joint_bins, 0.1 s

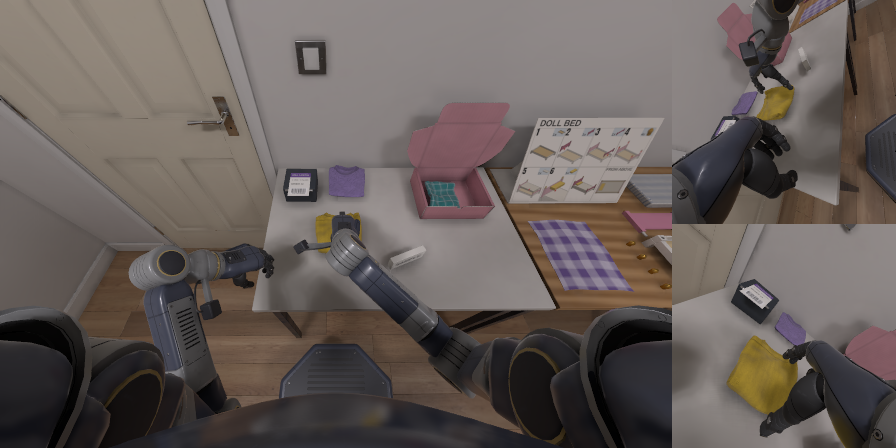R joints 15 13 -62 100 -23 -75 50, 460 -9 877, 16 0 -99, 99 -1 16, 96, tips 15 -10 124, 23 103 125, 6 103 125, -10 40 67, -21 39 61. L joints -4 -8 27 125 40 -102 -59, 320 199 912, 0 0 -100, -64 77 0, 30, tips 15 -24 124, 21 -69 125, 4 -70 125, -13 -69 121, -28 -72 110. Torso joints 637. Base. Head 0 56. Camera 103 0 1486, 56 0 -83, 0 -100 0

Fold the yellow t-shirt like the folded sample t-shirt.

128 127 128 127 127 129 129 243 128 129 128 128 128 128 128 127 128 128 128 127 128 128 126 128 128 128 128 128 128 128 81 128 128 128 128 128 128 128 128 128 128 128 128 128 128 128 128 128 128 128 128 128
